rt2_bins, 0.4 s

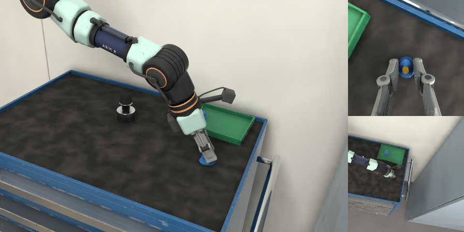R 500 23 29, 41 22 -88, 46 -89 0, 24. Base. Camera 653 -614 502, -31 80 -51, 92 39 6

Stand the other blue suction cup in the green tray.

0 128 130 141 128 128 128 207 128 128 128
